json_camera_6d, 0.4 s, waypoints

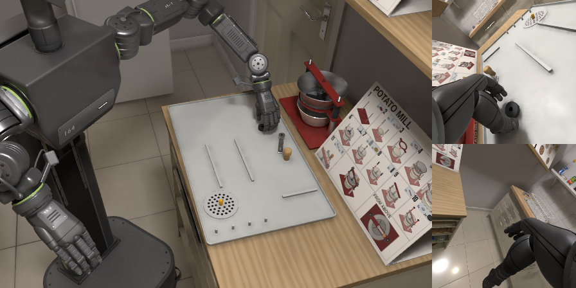R -257 190 792, -1 71 70, 84 39 -38, 81, tips 13 -10 103, 18 89 104, 3 90 105, -11 90 102, -24 88 86. L 159 -70 1463, -1 71 71, -36 -66 66, 44, tips 13 -11 105, 17 -68 105, 3 -67 105, -10 -67 102, -23 -68 92. Base. Camera 1012, 0 -71 -70
{"right": {"position": [-0.257, 0.190, 0.792], "rotation": [0.544, -0.587, 0.600, 0.839, 0.386, -0.383], "gripper": 0.081, "thumb": [0.013, -0.010, 0.103], "index": [0.018, 0.089, 0.104], "middle": [0.003, 0.090, 0.105], "ring": [-0.011, 0.090, 0.102], "little": [-0.024, 0.088, 0.086]}, "left": {"position": [0.159, -0.070, 1.463], "rotation": [-0.932, 0.253, -0.262, -0.364, -0.659, 0.658], "gripper": 0.044, "thumb": [0.013, -0.011, 0.105], "index": [0.017, -0.068, 0.105], "middle": [0.003, -0.067, 0.105], "ring": [-0.010, -0.067, 0.102], "little": [-0.023, -0.068, 0.092]}, "base": [0.000, 0.000, 0.000]}

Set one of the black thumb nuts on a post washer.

{"right": {"position": [-0.257, 0.190, 0.792], "rotation": [0.544, -0.587, 0.600, 0.839, 0.385, -0.384], "gripper": 0.081, "thumb": [0.013, -0.010, 0.103], "index": [0.018, 0.089, 0.104], "middle": [0.003, 0.090, 0.105], "ring": [-0.011, 0.090, 0.102], "little": [-0.024, 0.088, 0.086]}, "left": {"position": [0.159, -0.060, 1.473], "rotation": [-0.932, 0.253, -0.261, -0.364, -0.659, 0.658], "gripper": 0.040, "thumb": [0.013, -0.012, 0.105], "index": [0.017, -0.067, 0.105], "middle": [0.003, -0.065, 0.105], "ring": [-0.010, -0.067, 0.102], "little": [-0.023, -0.068, 0.091]}, "base": [0.000, 0.000, 0.000]}
